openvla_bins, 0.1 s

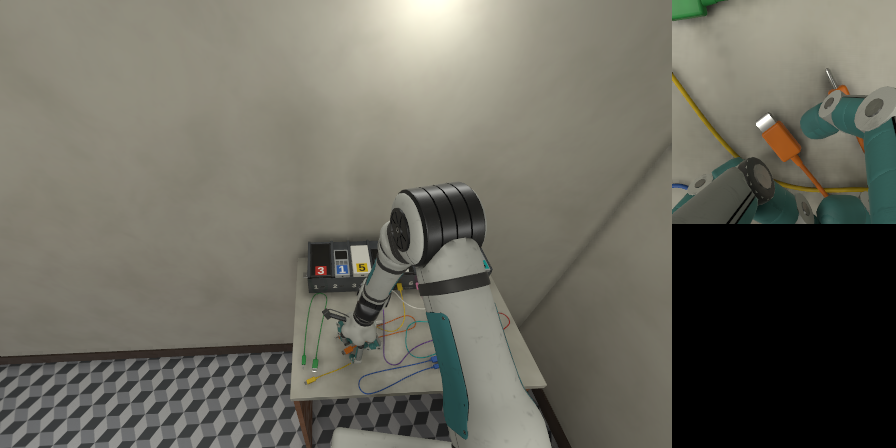R 44 367 922, -20 77 61, 89 -11 43, 39, tips 0 28 101, 29 -10 142, 16 22 108, -16 22 108, -30 -10 141. Base. Camera 922, 0 -73 -69

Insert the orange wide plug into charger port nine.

128 130 130 128 127 124 62 128 128 128 127 129 127 128 128 128 128 128 128 129 128 127 128 128 128
